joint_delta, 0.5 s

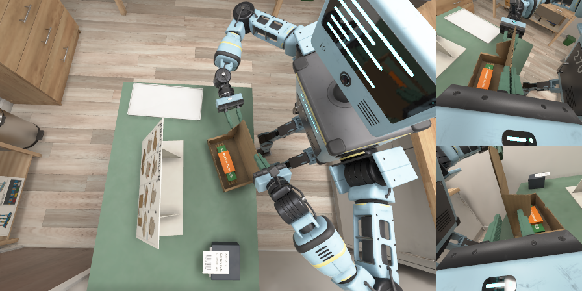R joints 93 62 -86 122 -25 32 -88, 390 -74 994, -6 98 -18, 100 7 1, 34. L joints 130 67 -94 134 -54 40 -32, 375 103 1093, 6 -84 -54, -100 -7 0, 2. Torso joints 416. Base. Camera 586 209 1770, -12 -26 -96, -97 25 5

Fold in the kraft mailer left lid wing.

R788516391546343554814510 L502501500501499500502498 B500500500
